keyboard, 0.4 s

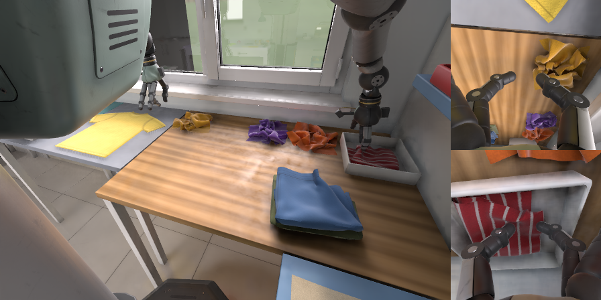R 480 434 625, 15 99 -7, 35 1 94, 30, tips 0 -25 145, 23 103 129, 0 23 146, -23 102 130. L -289 321 837, 10 99 -3, 35 0 94, 28, tips 0 24 145, 23 -102 129, 0 -22 146, -23 -103 129. Base. Camera 482, -3 58 82, 100 5 0

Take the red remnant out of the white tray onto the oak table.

R> d1 f20 w1 L> x1
